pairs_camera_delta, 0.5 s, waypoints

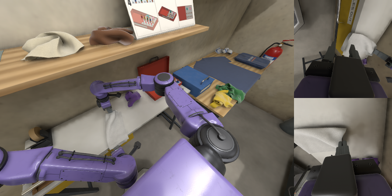R -252 86 667, 0 67 74, -44 -67 60, 2. L -150 292 527, -36 20 91, -50 -87 -1, 45. Base. Head -38 48. Camera 617, 0 -67 -74

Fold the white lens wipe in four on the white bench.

R: position x=+1 y=+0 z=+3 rotation rx=+0.0 ry=+0.2 rz=+0.5 grip=-2 | L: position x=+0 y=-3 z=-1 rotation rx=-1.5 ry=+3.1 rz=+1.9 grip=+3 | base forward=+0 left=+0 turn_left=+0.0
